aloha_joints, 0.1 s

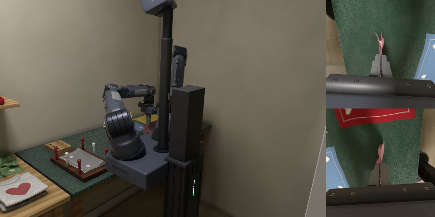R joints 30 19 -13 110 -17 39 -117, 328 -460 136, 0 0 -100, -100 5 0, 2. L joints -36 91 60 57 -74 85 -3, 335 -302 135, 0 0 -100, 100 -5 0, 2. Torso joints 572. Base. Camera -712 883 680, 59 -76 -27, -78 -62 4
[-0.636, 1.589, 1.055, 0.992, -1.290, 1.484, -0.054, 0.02, 0.516, 0.334, -0.231, 1.925, -0.294, 0.674, -2.035, 0.02, 0.572, 0.000, 0.000, 0.000]

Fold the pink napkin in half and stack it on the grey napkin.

[-0.590, 1.517, 1.073, 1.069, -1.255, 1.521, -0.016, 0.00, 0.435, 0.265, -0.222, 1.941, -0.334, 0.753, -1.973, 0.00, 0.572, 0.000, 0.000, 0.000]
